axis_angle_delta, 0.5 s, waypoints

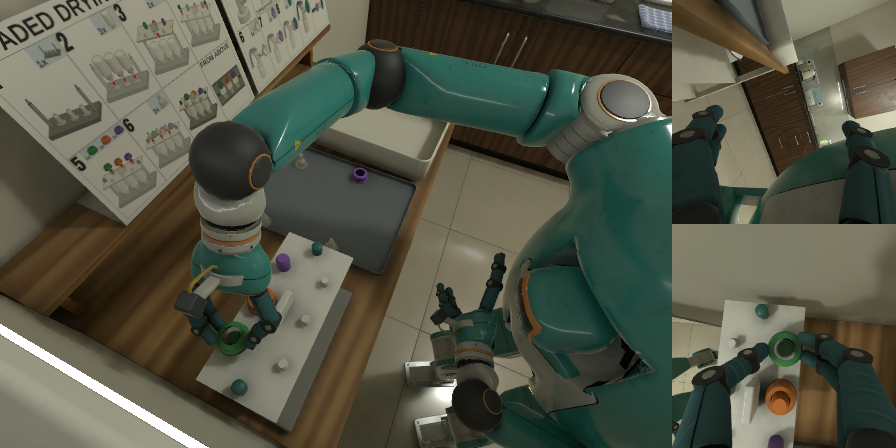R 578 -15 199, 15 40 -90, 94 -35 1, 31, tips 0 -25 145, 12 22 146, -12 25 146. L 159 -140 45, -31 -94 -12, -40 1 92, 126, tips 0 75 145, 12 -74 147, -12 -74 147. Base. Camera 472 116 630, -8 -56 -82, -100 8 4

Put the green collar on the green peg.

right position: 0.0 0.0 -2.2; rotation: 0.82 -0.26 0.52 0.1; gripper: 2.9; middle: 0.0 0.0 0.0
left position: 0.0 0.0 0.0
